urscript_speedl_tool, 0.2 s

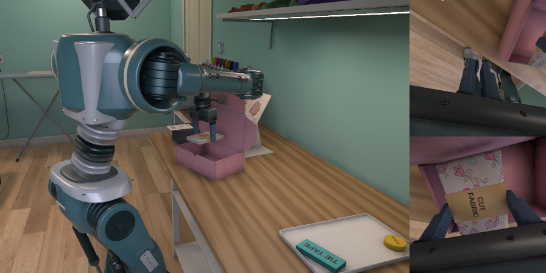R 4 410 1266, 7 100 5, 68 -1 -74, 85. L -163 340 1385, 11 99 -12, 66 -16 -74, 10. Base. Camera 530, 0 31 95, 100 -1 0

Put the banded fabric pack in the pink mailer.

speedl(in_tool([0.005, -0.002, -0.002, -0.01, 0.04, 0.01]), a=5) # right
rq_move(64) # right
speedl(in_tool([0.000, 0.000, 0.000, 0.00, 0.00, 0.00]), a=5) # left
rq_move(231) # left
set_base([0.000, 0.000, 0.00])
